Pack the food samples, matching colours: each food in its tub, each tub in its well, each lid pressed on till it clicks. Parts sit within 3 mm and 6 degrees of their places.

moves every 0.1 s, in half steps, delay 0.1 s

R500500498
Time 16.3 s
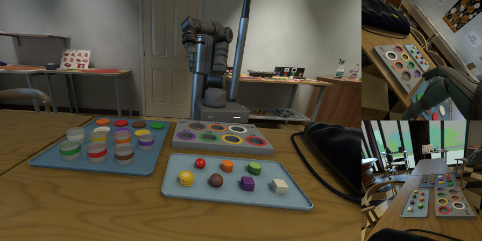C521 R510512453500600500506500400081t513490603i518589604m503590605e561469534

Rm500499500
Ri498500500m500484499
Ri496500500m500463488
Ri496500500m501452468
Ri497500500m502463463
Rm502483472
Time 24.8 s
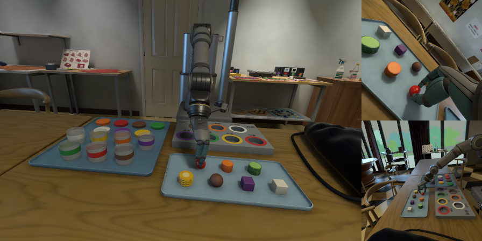C521 R514564349500600500494500400009t513524604i513554605m505536560e517478443

R480444500500502500500
R453430502500508500500t500506499m500500498
R422426504500516498500
R393434507500522500500
R373448508500524500500
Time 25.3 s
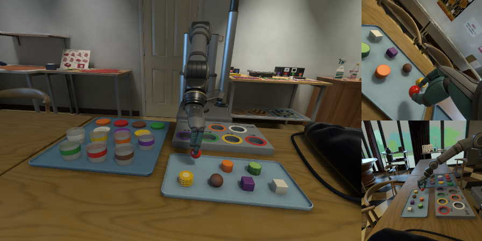C521 R508554349500600500490500400008t513525604i513554606m505537557e516476447

R362466510500526500500
R356480509500528500500
R354490508500528500500
R354494508500528500500
R352498510500528500500
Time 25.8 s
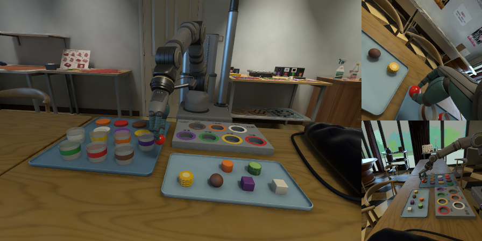C521 R482547351500600500473500404008t513525604i513554606m505537557e509476448

R352498510500528500500
R356502509500528500500
R362502510500528502500t501505499i500494499m500501499
R379508509500524502500
R399516506500520500500
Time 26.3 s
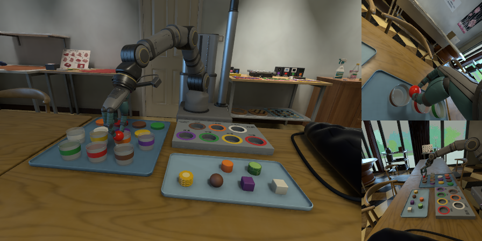C521 R454547353501600500455500410008t513525604i513554606m505537556e501482444

R428524505500514500500
R457524502
R477520502
R492510501500502502500
R498506500
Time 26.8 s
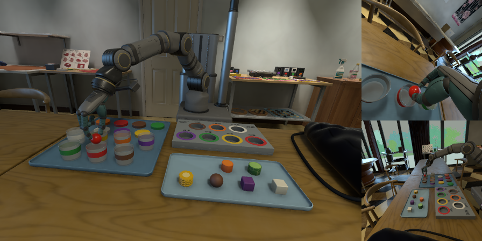C521 R440550355501600500447500415008t513525605i513554606m506537556e495488441

hold
hold
hold
R498506498
R499514496
R499524494
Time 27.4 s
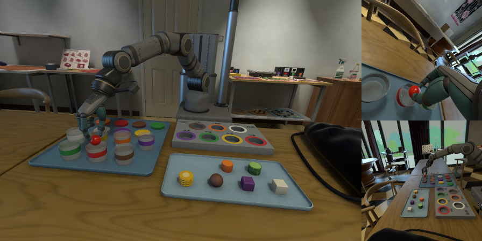C521 R440551355500600500447500415008t513525605i513554606m506537556e495488441

R501528496
R500526498
R500518500
R500510500
hold
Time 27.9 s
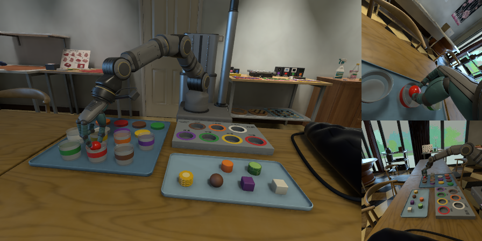C521 R440556354500600500447500415008t513525605i513554606m506537556e494489440

hold
hold
hold
Rt500497500i501500500
Ri501500500
Rt500497500i500499500
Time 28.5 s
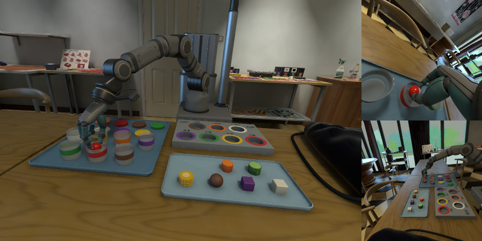C521 R440557354500600500447500415010t513523605i513554606m506537556e494490440

Rt500497500
Rt500499500i501502500
Ri501502500
Rt500501500
Ri501502500
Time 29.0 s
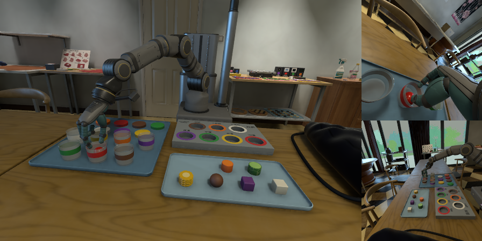C521 R440557354500600500447500415013t513521605i514556606m506537556e494490440

hold
hold
Ri501502500
hold
Ri501501500
Ri501500500
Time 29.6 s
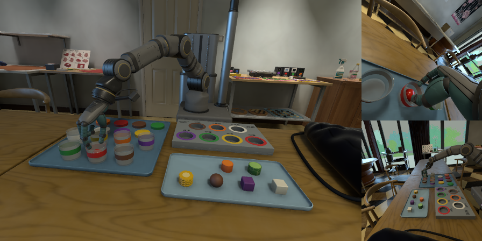C521 R440557354500600500447500415014t513522605i515558606m506537556e494490440

Rt500499500m500499502
R500492500t500494500i497505500m500499507
R504480499t500490500i497510500
R521470494500496500500
R550464485500490500500t500494500
R582468476500484500500
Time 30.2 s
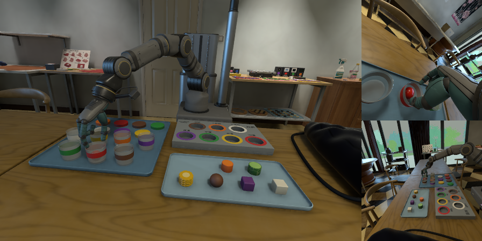C521 R441554354500600500447500415025t513514605i513566606m506536562e495489440

R608478467500478500500
R627488462500476500500
R635494459500474500500
R637498460500472498500
R639498460500472498500
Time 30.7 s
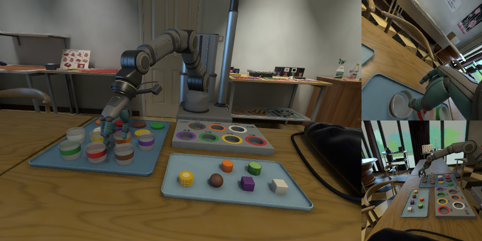C521 R460550347499600500459500409028t513511605i513568606m506536563e502485440

R639500460500472498500
R639500460500472500500
R635506461500474500500
R629514462500474500500
R610526467500478498500
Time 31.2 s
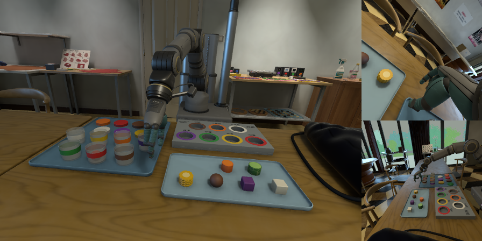C521 R487550339500600500477500403028t513511605i513568606m506536563e510484438

R584536474500482500500
R556538484
R530534491500494500500
R515524497
hold
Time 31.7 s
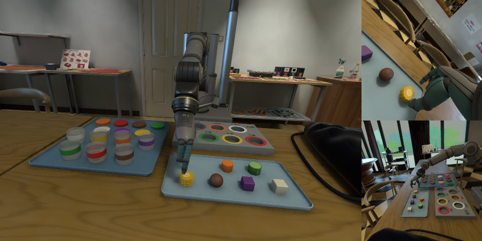C521 R503556334500600500487500401028t513511605i513568606m506536563e514487434

hold
hold
hold
R498506500
R498514500
R498526500
